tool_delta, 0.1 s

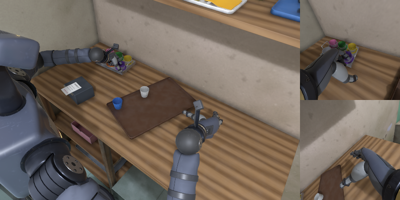R 207 596 517, -12 47 88, 99 14 6, 96, tips 15 -12 123, 21 106 124, 4 106 125, -13 107 122, -28 104 102. L -150 768 1025, 51 86 8, 15 1 -99, 40, tips 15 -9 125, 15 -85 126, 6 -43 74, -10 -40 66, -22 -39 59. Base. Camera 863, 2 71 70, 100 -3 0

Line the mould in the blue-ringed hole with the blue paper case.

R500500500 L499554498490499516500t500500500i500500500m500500499l500500500 B500500500
